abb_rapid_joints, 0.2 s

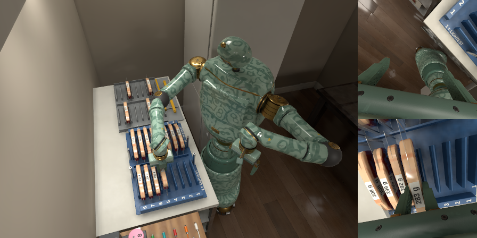R joints 87 2 -80 55 -140 113 -44, 564 -14 128, 0 0 -100, -86 51 0, 22. L joints 112 68 -90 131 145 -120 105, 343 276 245, 0 0 -100, 0 -100 0, 110. Torso joints 370. Base. Camera 940 475 1131, -49 -48 -72, -70 71 0
T_ROB_R: MoveAbsJ [87.0,2.1,-80.4,55.5,-139.7,113.4,-44.2], vmax, fine, tool0;
T_ROB_R: g_MoveTo 21.8;
T_ROB_L: MoveAbsJ [111.9,67.8,-90.4,131.1,145.4,-119.8,104.9], vmax, fine, tool0;
T_ROB_L: g_MoveTo 110.0;
Set_torso [370.3];
Set_base [0.0,0.0,0.0];

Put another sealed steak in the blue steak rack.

T_ROB_R: MoveAbsJ [86.7,2.0,-80.4,55.3,-139.7,113.0,-44.2], vmax, fine, tool0;
T_ROB_R: g_MoveTo 16.7;
Set_base [0.0,0.1,0.0];
